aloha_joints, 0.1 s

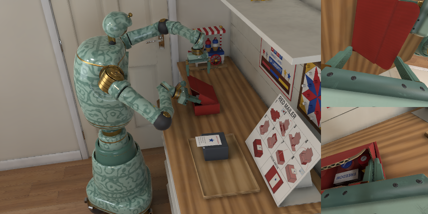R joints 64 32 -84 124 30 -112 126, 527 -100 92, 90 -1 -44, -5 -100 -6, 2. L joints 114 11 -98 74 139 -107 9, 548 30 203, 1 0 -100, -100 -5 -1, 109. Torso joints 280. Base. Camera 288 -1695 1072, 1 85 -53, 99 -6 -8
[1.991, 0.191, -1.717, 1.291, 2.417, -1.863, 0.152, 0.99, 1.111, 0.563, -1.470, 2.163, 0.521, -1.957, 2.196, 0.02, 0.280, 0.000, 0.000, 0.000]

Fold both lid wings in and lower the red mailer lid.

[1.964, 0.162, -1.711, 1.267, 2.400, -1.865, 0.107, 0.99, 1.110, 0.564, -1.472, 2.164, 0.513, -1.953, 2.200, 0.00, 0.280, 0.000, 0.000, -0.001]
